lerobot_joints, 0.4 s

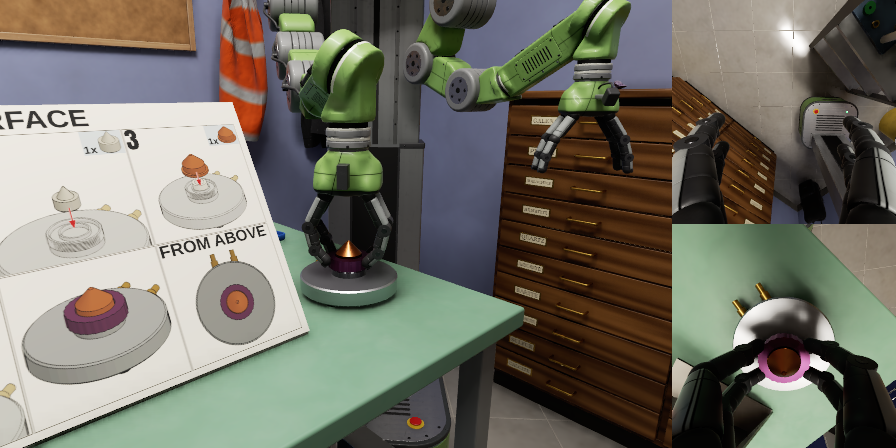R joints -18 44 11 45 137 124 69, 637 -22 54, 0 0 -100, 8 100 0, 41, tips 19 -28 146, 18 29 146, -18 29 146, -18 -29 146. L joints 35 -40 95 63 75 -165 130, 358 391 144, 0 0 -100, 0 -100 0, 126, tips 18 74 147, 18 -74 147, -18 -74 147, -18 74 147. Torso joints 753. Base. Camera 1264 26 270, -96 -10 -26, -10 99 -1
{"right_j1.pos": -17.5, "right_j2.pos": 44.0, "right_j3.pos": 10.8, "right_j4.pos": 44.9, "right_j5.pos": 136.9, "right_j6.pos": 123.8, "right_j7.pos": 69.1, "right_grip.pos": 33, "right_thumb_x.pos": 18.8, "right_thumb_y.pos": -28.1, "right_thumb_z.pos": 145.7, "right_index_x.pos": 18.4, "right_index_y.pos": 29.1, "right_index_z.pos": 145.7, "right_middle_x.pos": -18.4, "right_middle_y.pos": 29.1, "right_middle_z.pos": 145.7, "right_ring_x.pos": -18.4, "right_ring_y.pos": -29.3, "right_ring_z.pos": 145.9, "left_j1.pos": 35.0, "left_j2.pos": -39.8, "left_j3.pos": 94.9, "left_j4.pos": 63.4, "left_j5.pos": 74.9, "left_j6.pos": -164.6, "left_j7.pos": 129.9, "left_grip.pos": 100, "left_thumb_x.pos": 18.4, "left_thumb_y.pos": 74.0, "left_thumb_z.pos": 146.6, "left_index_x.pos": 18.4, "left_index_y.pos": -74.1, "left_index_z.pos": 146.5, "left_middle_x.pos": -18.4, "left_middle_y.pos": -74.1, "left_middle_z.pos": 146.5, "left_ring_x.pos": -18.4, "left_ring_y.pos": 74.1, "left_ring_z.pos": 146.5, "t1.pos": 753.2, "forward.pos": 0.0, "left.pos": 0.0, "turn_left.pos": 0.0}

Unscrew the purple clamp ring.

{"right_j1.pos": -17.6, "right_j2.pos": 42.7, "right_j3.pos": 15.4, "right_j4.pos": 40.4, "right_j5.pos": 137.9, "right_j6.pos": 122.1, "right_j7.pos": 17.5, "right_grip.pos": 21, "right_thumb_x.pos": 18.1, "right_thumb_y.pos": -5.8, "right_thumb_z.pos": 137.6, "right_index_x.pos": 18.4, "right_index_y.pos": -3.4, "right_index_z.pos": 133.3, "right_middle_x.pos": -18.4, "right_middle_y.pos": -4.1, "right_middle_z.pos": 132.6, "right_ring_x.pos": -18.4, "right_ring_y.pos": 4.4, "right_ring_z.pos": 132.5, "left_j1.pos": 35.0, "left_j2.pos": -39.7, "left_j3.pos": 94.8, "left_j4.pos": 63.3, "left_j5.pos": 74.9, "left_j6.pos": -164.6, "left_j7.pos": 129.8, "left_grip.pos": 100, "left_thumb_x.pos": 18.4, "left_thumb_y.pos": 74.0, "left_thumb_z.pos": 146.6, "left_index_x.pos": 18.4, "left_index_y.pos": -74.1, "left_index_z.pos": 146.5, "left_middle_x.pos": -18.4, "left_middle_y.pos": -74.1, "left_middle_z.pos": 146.5, "left_ring_x.pos": -18.4, "left_ring_y.pos": 74.1, "left_ring_z.pos": 146.5, "t1.pos": 753.2, "forward.pos": 0.1, "left.pos": 0.0, "turn_left.pos": 0.0}
